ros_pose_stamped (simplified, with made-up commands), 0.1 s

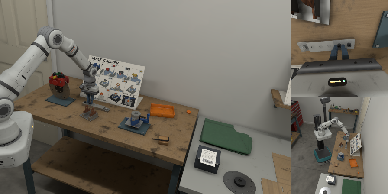R 493 398 31, 0 1 -100, -83 56 0, 12. Base. Camera 379 -1023 852, 29 83 -47, 95 -28 10
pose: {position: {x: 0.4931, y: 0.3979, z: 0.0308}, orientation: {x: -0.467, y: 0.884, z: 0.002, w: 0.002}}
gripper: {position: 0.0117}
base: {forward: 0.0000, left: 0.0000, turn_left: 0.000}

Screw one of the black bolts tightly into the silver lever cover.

pose: {position: {x: 0.4932, y: 0.3980, z: 0.0340}, orientation: {x: -0.467, y: 0.884, z: 0.002, w: 0.002}}
gripper: {position: 0.0000}
